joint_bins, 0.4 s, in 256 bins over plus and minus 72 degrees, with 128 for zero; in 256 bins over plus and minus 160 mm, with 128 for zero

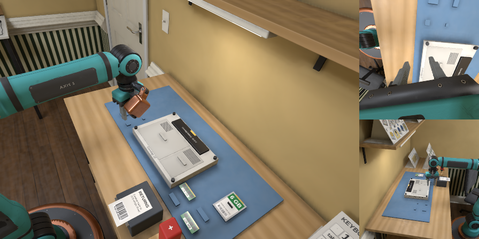R joints 10 -11 99 0 92 78, 533 -80 169, 0 0 -100, 100 4 0, 50. Base. Camera 134 -617 743, 60 44 -67, 65 -75 8

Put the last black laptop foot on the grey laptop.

done
